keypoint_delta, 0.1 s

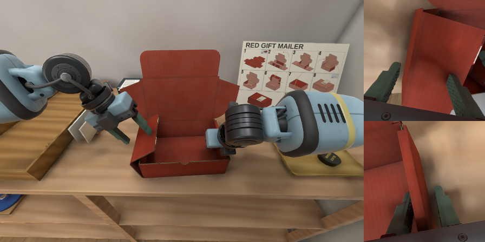R 121 381 307, -2 88 47, 100 0 4, 30. L -130 300 279, 43 90 3, 90 -43 6, 68. Base. Head 1 41. Camera 1257, 0 66 75, 100 0 0

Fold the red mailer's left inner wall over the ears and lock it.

R501507503500500501500500501 L523511503482515498485499498 B500500500
